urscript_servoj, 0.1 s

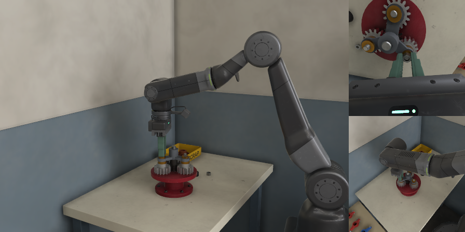R joints -4 34 71 0 76 -8, 596 -30 953, 0 0 -100, -20 98 0, 16. Torso joints 349. Base. Camera 103 1085 1347, 36 -91 -21, -93 -37 -1
servoj([-0.0649, 0.5862, 1.2350, 0.0024, 1.3204, -0.1343])
rq_move(218)
set_torso([0.349])
set_base([0.000, 0.000, 0.0000])

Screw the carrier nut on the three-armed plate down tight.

servoj([-0.0649, 0.5885, 1.2331, 0.0025, 1.3197, 0.3019])
rq_move(255)
set_base([0.000, 0.000, -0.0001])
